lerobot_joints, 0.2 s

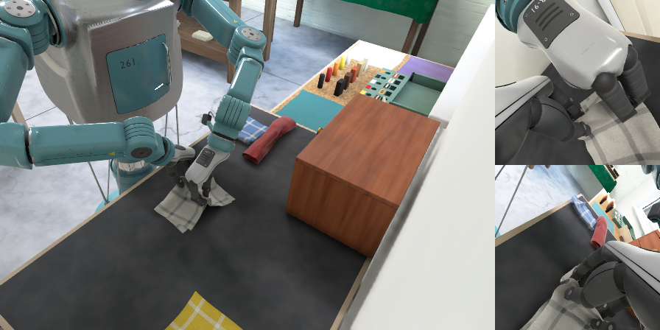R joints 75 51 -84 110 91 -50 -43, 436 -130 55, 11 0 -99, -3 100 0, 2, tips 15 37 125, 21 57 125, 4 51 126. L joints 81 -2 -87 61 90 -50 -33, 507 -139 55, 5 0 -100, -3 100 0, 1, tips 15 -36 126, 20 -52 126, 4 -52 126. Torso joints 276. Base. Camera 925 -550 687, -43 61 -67, 78 62 6
{"right_j1.pos": 74.7, "right_j2.pos": 51.2, "right_j3.pos": -83.7, "right_j4.pos": 110.2, "right_j5.pos": 90.9, "right_j6.pos": -50.2, "right_j7.pos": -42.5, "right_grip.pos": 2, "right_thumb_x.pos": 15.3, "right_thumb_y.pos": 37.2, "right_thumb_z.pos": 124.7, "right_index_x.pos": 21.0, "right_index_y.pos": 57.4, "right_index_z.pos": 124.5, "right_middle_x.pos": 4.4, "right_middle_y.pos": 50.9, "right_middle_z.pos": 126.2, "left_j1.pos": 81.4, "left_j2.pos": -2.2, "left_j3.pos": -87.4, "left_j4.pos": 60.7, "left_j5.pos": 90.0, "left_j6.pos": -50.3, "left_j7.pos": -32.8, "left_grip.pos": 1, "left_thumb_x.pos": 14.7, "left_thumb_y.pos": -36.0, "left_thumb_z.pos": 125.6, "left_index_x.pos": 20.2, "left_index_y.pos": -52.2, "left_index_z.pos": 126.1, "left_middle_x.pos": 3.6, "left_middle_y.pos": -52.0, "left_middle_z.pos": 126.3, "t1.pos": 275.6, "forward.pos": 0.0, "left.pos": 0.0, "turn_left.pos": 0.0}

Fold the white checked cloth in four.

{"right_j1.pos": 75.1, "right_j2.pos": 51.3, "right_j3.pos": -83.4, "right_j4.pos": 110.5, "right_j5.pos": 91.2, "right_j6.pos": -50.7, "right_j7.pos": -42.2, "right_grip.pos": 0, "right_thumb_x.pos": 16.8, "right_thumb_y.pos": 52.7, "right_thumb_z.pos": 119.3, "right_index_x.pos": 20.7, "right_index_y.pos": 51.3, "right_index_z.pos": 122.4, "right_middle_x.pos": 4.8, "right_middle_y.pos": 43.6, "right_middle_z.pos": 122.5, "left_j1.pos": 81.8, "left_j2.pos": -2.1, "left_j3.pos": -87.1, "left_j4.pos": 61.1, "left_j5.pos": 90.0, "left_j6.pos": -50.7, "left_j7.pos": -32.4, "left_grip.pos": 0, "left_thumb_x.pos": 16.9, "left_thumb_y.pos": -55.1, "left_thumb_z.pos": 118.8, "left_index_x.pos": 20.3, "left_index_y.pos": -39.2, "left_index_z.pos": 121.2, "left_middle_x.pos": 4.3, "left_middle_y.pos": -45.4, "left_middle_z.pos": 123.1, "t1.pos": 275.6, "forward.pos": 0.0, "left.pos": 0.0, "turn_left.pos": 0.0}
